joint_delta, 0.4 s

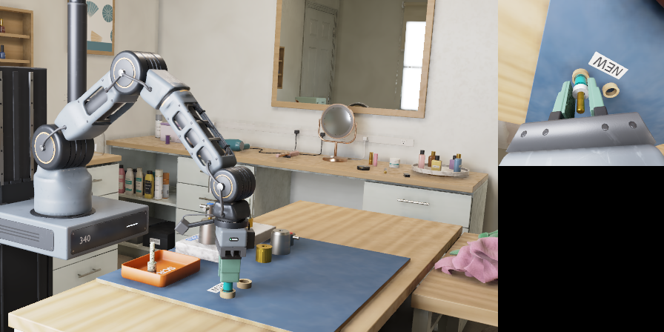R joints 5 46 88 0 46 -42, 575 -43 59, 0 0 -100, -61 79 0, 24. Torso joints 524. Base. Camera 1169 -1075 470, -47 87 -15, 87 48 5

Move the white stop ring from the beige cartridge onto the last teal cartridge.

R500508502500489500495 B500500500
